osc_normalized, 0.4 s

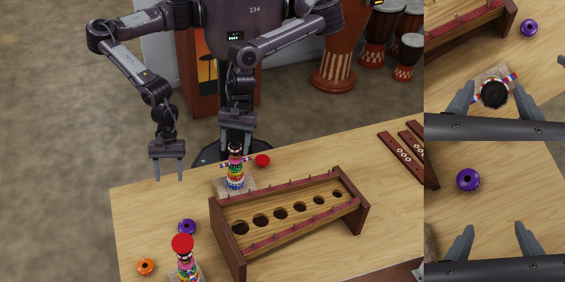R 569 -315 104, 46 -6 -88, -12 -99 0, 60. L 570 -101 205, 34 -15 -93, -39 -92 0, 59. Base. Camera 1420 -218 1085, -71 4 -70, 10 99 -5

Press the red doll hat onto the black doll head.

[0.000, 0.000, 0.000, 0.000, 0.000, 0.000, -0.10, -0.193, 0.096, 0.093, -0.008, -0.010, -0.014, -0.06, 0.000, 0.000, 0.000]
